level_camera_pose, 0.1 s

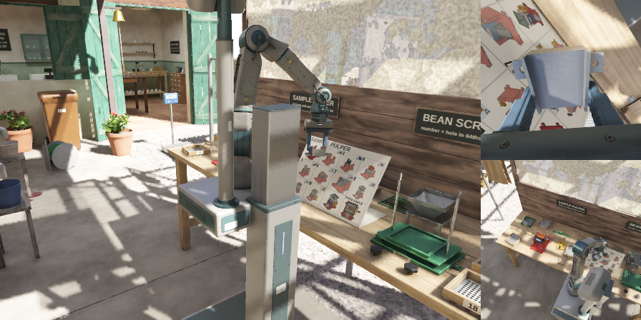R 326 393 1374, -2 100 -1, -100 -2 -3, 55. Base. Camera 652, 0 31 95, 100 0 0
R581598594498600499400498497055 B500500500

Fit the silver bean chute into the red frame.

R575592608499600500403499478045
